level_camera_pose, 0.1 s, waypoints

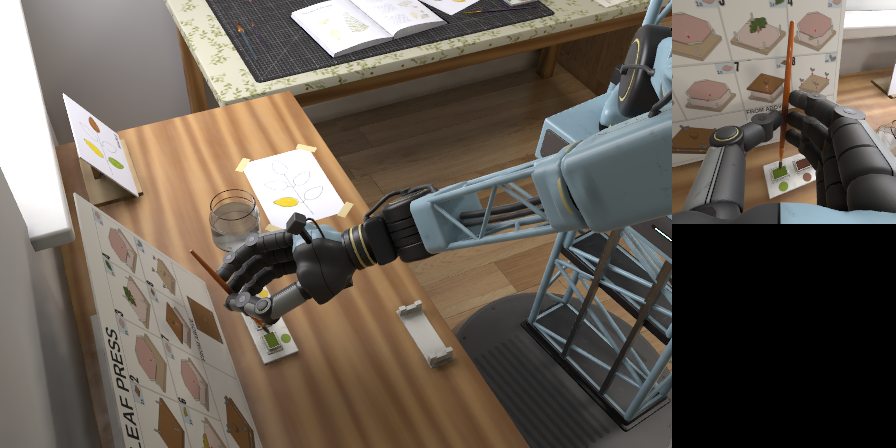R -133 771 621, -90 42 -8, -9 0 100, 4, tips 0 -14 176, 30 14 178, 0 13 178, -30 13 177. Camera 910, 1 71 70, 100 -1 0
R467693405410542492491500600004t500500500i500500500m500500500r500500500

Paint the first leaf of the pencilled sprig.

R466698405410542491491500600000t500509496i500495498m500494497r500495498
